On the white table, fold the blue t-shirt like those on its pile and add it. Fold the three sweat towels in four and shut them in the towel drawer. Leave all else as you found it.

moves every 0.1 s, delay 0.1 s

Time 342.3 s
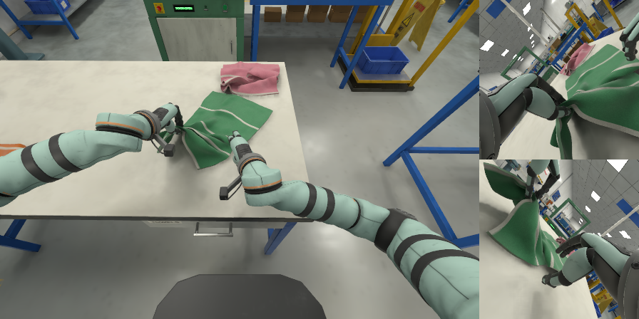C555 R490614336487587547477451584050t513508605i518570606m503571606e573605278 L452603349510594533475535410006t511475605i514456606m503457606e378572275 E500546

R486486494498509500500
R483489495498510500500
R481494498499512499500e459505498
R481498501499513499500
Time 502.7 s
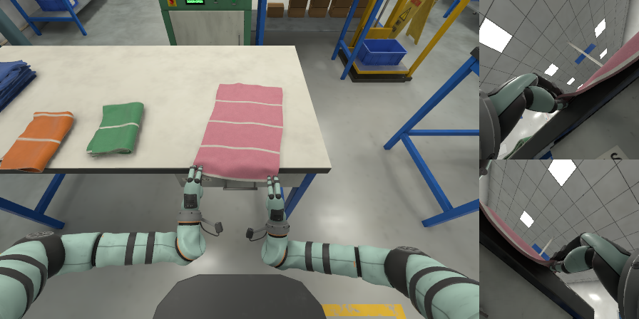C555 R517628321499503600500400503000t512532606i519543606m504543606e580612263 L464626327500530595501595470000t515462604i520450607m504453606e397605266 E500546

R500493501496500500500e502490514 L501496499497500501500
R500489501493500501500e506490510 L501492499495500500500
R500485501490500501500 L501488498493500500500
R500482502489501500500 L501484497492500500500
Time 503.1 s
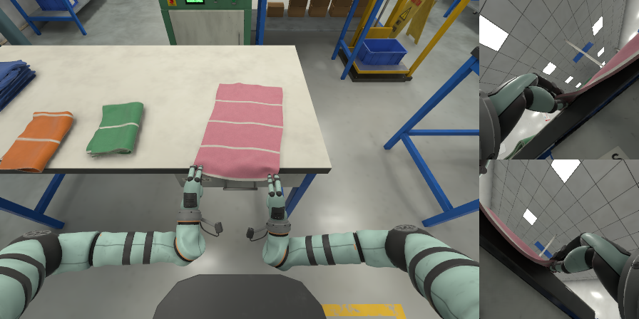C555 R517626321499510600500400510000t512532606i519543606m504543606e581607271 L464625327499535594500594465000t515462604i520450606m504455605e396603267 E500546

R500480503488501500500 L501482498492500500500
R501480503487500500500 L501482499492500500500e494490507
R501480503488500500500 L501482500491500500500
R500481504488500500500 L501481500490500500500
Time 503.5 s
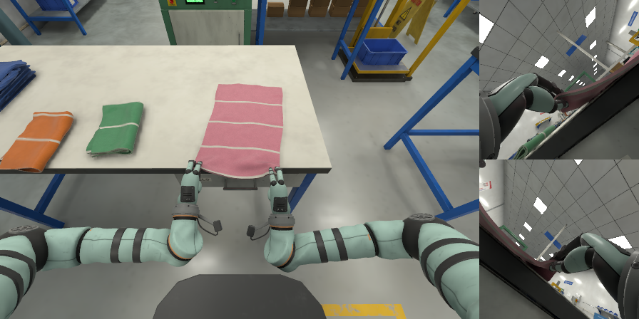C555 R517618323500531595500405531000t512532606i519542606m504543606e588600276 L465618326500548588500588452000t515462604i520450606m504456604e392599269 E500546

R499481505487500500500e507486511 L500481501490500500500
R500481505487500500500 L500482502490500500500
R500481505487500500500 L500482503489500500500
R500481506487500500500 L500482503489500500500
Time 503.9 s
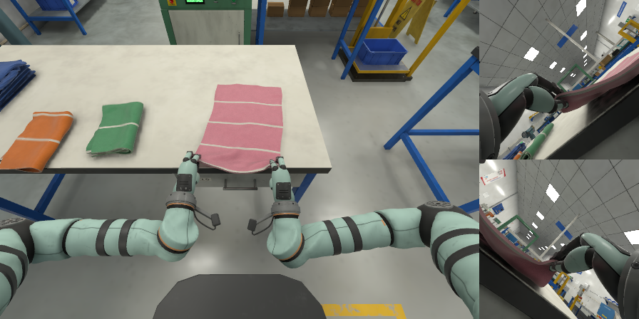C555 R517611325500548588500412548000t512532606i519542606m504543606e590595279 L465611327500560580500580440000t515462604i520451606m504457604e391596270 E500546

R500481506487500500500 L500482503489500500500e500491509
R500481506487500500500 L500481504490500500500
R500481507487500500500e502488509 L500481505490500500500
R500481507487500500500e500488509 L500481505489500500500
